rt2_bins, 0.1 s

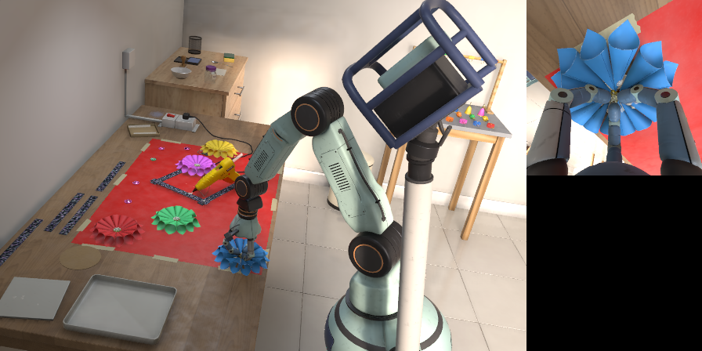R 318 -204 759, 0 -1 -100, 55 -84 1, 12, tips 0 -14 133, 12 7 132, -12 7 133. Base. Camera 222 1124 1722, 4 -89 -45, -99 -11 13

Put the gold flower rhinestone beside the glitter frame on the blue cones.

0 128 128 130 129 126 128 232 128 128 128 128 128 128 128 128 128 128 128 128
